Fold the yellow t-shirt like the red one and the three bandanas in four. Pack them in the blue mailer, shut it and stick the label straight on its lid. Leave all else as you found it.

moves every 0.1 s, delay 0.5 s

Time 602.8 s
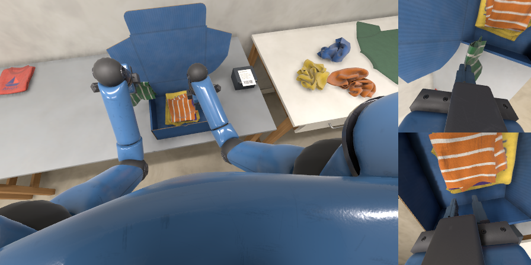C566 R499674364499600506480493598035e534642294 L435633363489584554516555418003e444642276

R500511499
R500506499499500500500
hold
R500500500
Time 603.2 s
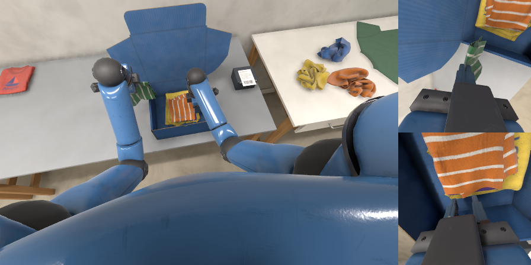C566 R498683365500600501480498598035e534642294 L435633363489584554516555418003e444642276

hold
hold
R501502500500500500497
R502505500500500500496
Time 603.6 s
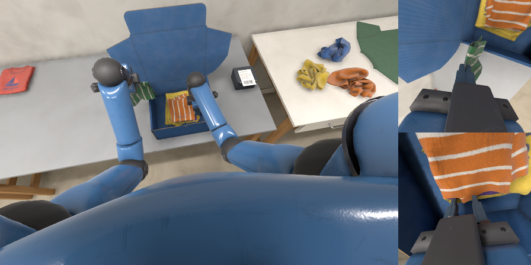C566 R498689365500600500480500598035e534642294 L435633363489584554516555418003e444642276

hold
hold
R500500500
R500500500500500499497
hold
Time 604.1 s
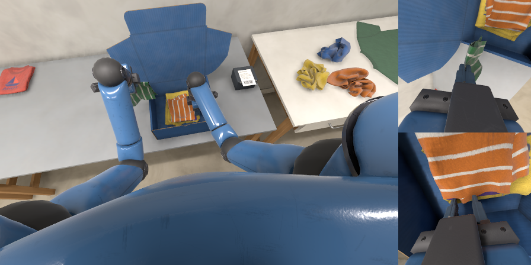C566 R498690365500600500480500598035e534642294 L435633363489584554516555418003e444642276

R500499500500500500497
hold
R500500500500500500497
hold
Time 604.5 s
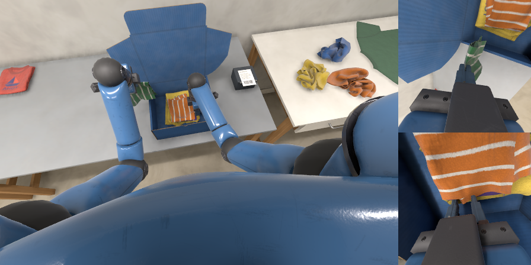C566 R499691365500600499480500598031e534642294 L435633363489584554516555418003e444642276

R500499500501500500497
hold
R500500499500500500497
hold
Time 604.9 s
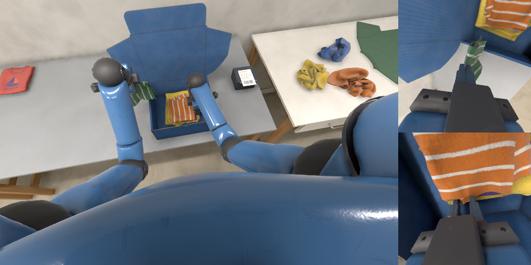C566 R499691365500600499480501598025e534642294 L435633363489584554516555418003e444642276

R500500500500500500497
hold
R500500500500500500497
hold
